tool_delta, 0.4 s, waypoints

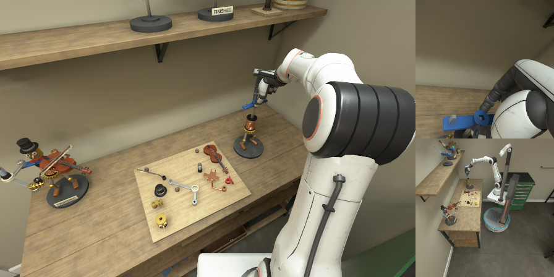R 226 496 743, -16 98 10, 5 -9 99, 12, tips 22 43 176, 22 89 178, 9 64 89, -15 61 79, -31 60 72. Base. Head 0 45. Camera 803, 0 71 71, 100 0 0

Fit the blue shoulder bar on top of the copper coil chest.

R499500507500500500488t501522493i504478493m500500500r500500500l501500500
